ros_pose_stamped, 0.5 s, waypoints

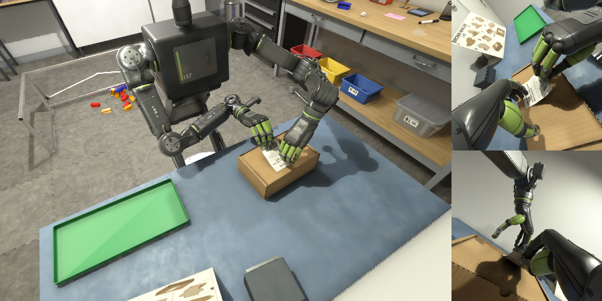R 440 112 134, 78 5 -62, 62 4 78, 0, tips 16 41 123, 20 51 125, 5 52 124, -12 48 120, -27 50 110. L 508 161 125, -3 14 -99, -17 97 14, 70, tips 15 -4 125, 21 -89 125, 4 -89 126, -12 -90 122, -27 -88 110. Base. Camera 901 -298 760, -60 30 -74, 49 87 -4
right_pose: {position: {x: 0.4400, y: 0.1116, z: 0.1344}, orientation: {x: 0.617, y: 0.657, z: 0.316, w: 0.299}}
right_gripper: {position: 0.0000}
right_thumb: {thumb_x: 0.0155, thumb_y: 0.0410, thumb_z: 0.1234}
right_index: {index_x: 0.0202, index_y: 0.0513, index_z: 0.1250}
right_middle: {middle_x: 0.0049, middle_y: 0.0517, middle_z: 0.1237}
right_ring: {ring_x: -0.0119, ring_y: 0.0482, ring_z: 0.1202}
right_little: {little_x: -0.0273, little_y: 0.0495, little_z: 0.1097}
left_pose: {position: {x: 0.5079, y: 0.1611, z: 0.1252}, orientation: {x: 0.088, y: -0.994, z: -0.070, w: 0.008}}
left_gripper: {position: 0.0705}
left_thumb: {thumb_x: 0.0148, thumb_y: -0.0040, thumb_z: 0.1245}
left_index: {index_x: 0.0209, index_y: -0.0895, index_z: 0.1248}
left_middle: {middle_x: 0.0045, middle_y: -0.0895, middle_z: 0.1258}
left_ring: {ring_x: -0.0125, ring_y: -0.0898, ring_z: 0.1218}
left_little: {little_x: -0.0267, little_y: -0.0878, little_z: 0.1095}
base: {forward: 0.0000, left: 0.0000, turn_left: 0.000}

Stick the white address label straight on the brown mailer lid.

right_pose: {position: {x: 0.4375, y: 0.1119, z: 0.1298}, orientation: {x: 0.616, y: 0.657, z: 0.316, w: 0.298}}
right_gripper: {position: 0.0003}
right_thumb: {thumb_x: 0.0191, thumb_y: 0.0550, thumb_z: 0.1182}
right_index: {index_x: 0.0205, index_y: 0.0418, index_z: 0.1205}
right_middle: {middle_x: 0.0045, middle_y: 0.0461, middle_z: 0.1207}
right_little: {little_x: -0.0273, little_y: 0.0494, little_z: 0.1097}
left_pose: {position: {x: 0.5083, y: 0.1558, z: 0.1192}, orientation: {x: 0.089, y: -0.994, z: -0.070, w: 0.008}}
left_gripper: {position: 0.0708}
left_thumb: {thumb_x: 0.0150, thumb_y: -0.0038, thumb_z: 0.1244}
left_middle: {middle_x: 0.0044, middle_y: -0.0893, middle_z: 0.1258}
left_ring: {ring_x: -0.0125, ring_y: -0.0904, ring_z: 0.1218}
left_little: {little_x: -0.0271, little_y: -0.0918, little_z: 0.1081}
base: {forward: -0.0003, left: 0.0002, turn_left: 0.000}
